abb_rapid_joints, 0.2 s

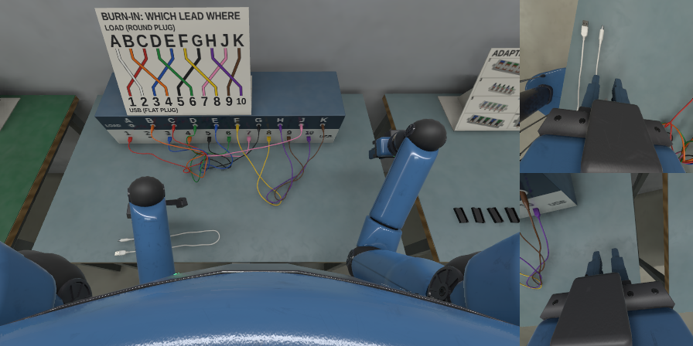R joints 24 9 118 9 -106 -20, 507 -371 157, 37 0 -93, 0 -100 0, 21. L joints 10 -17 131 -24 -110 77, 309 338 90, -4 38 -92, 99 10 0, 26. Torso joints 696. Base. Head 0 62. Camera 102 -7 802, 47 0 -89, 0 -100 0
T_ROB_R: MoveAbsJ [23.9,9.2,117.6,8.9,-106.2,-20.0], vmax, fine, tool0;
T_ROB_R: g_MoveTo 20.6;
T_ROB_L: MoveAbsJ [10.2,-16.7,130.6,-23.6,-110.3,76.7], vmax, fine, tool0;
T_ROB_L: g_MoveTo 26.2;
Set_torso [695.9];
Set_base [0.0,0.0,0.0];
Set_head [0.0,62.0];

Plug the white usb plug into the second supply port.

T_ROB_R: MoveAbsJ [23.8,9.0,117.9,8.8,-106.3,-20.0], vmax, fine, tool0;
T_ROB_L: MoveAbsJ [10.4,-16.8,130.6,-23.4,-110.1,76.5], vmax, fine, tool0;
Set_base [-23.5,27.0,0.0];
Set_head [-0.1,62.0];
